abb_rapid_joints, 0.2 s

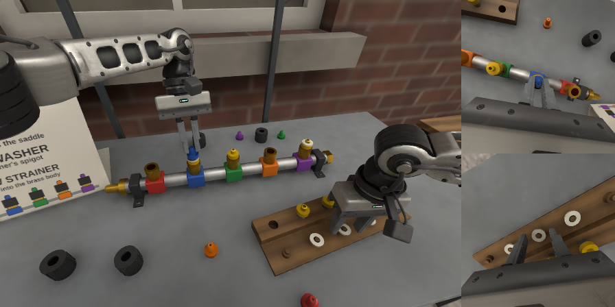R joints 91 71 -104 129 -98 80 -120, 329 -268 853, 0 0 -100, 2 100 0, 45. L joints 99 8 -104 50 -58 100 -127, 500 56 952, -37 -8 -93, -20 98 0, 15. Torso joints 365. Base. Camera 125 -6 1247, 76 -6 -65, -8 -100 0
T_ROB_R: MoveAbsJ [90.8,71.4,-103.8,128.9,-98.0,79.6,-120.4], vmax, fine, tool0;
T_ROB_R: g_MoveTo 44.6;
T_ROB_L: MoveAbsJ [98.8,7.8,-103.9,49.8,-57.6,99.7,-126.9], vmax, fine, tool0;
T_ROB_L: g_MoveTo 14.7;
Set_torso [365.1];
Set_base [0.0,0.0,0.0];

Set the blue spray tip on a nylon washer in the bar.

T_ROB_R: MoveAbsJ [90.2,71.3,-104.1,128.8,-98.7,79.1,-120.4], vmax, fine, tool0;
T_ROB_L: MoveAbsJ [98.6,7.9,-104.0,49.8,-57.7,99.4,-127.0], vmax, fine, tool0;
T_ROB_L: g_MoveTo 9.8;
Set_base [-0.1,0.0,0.0];
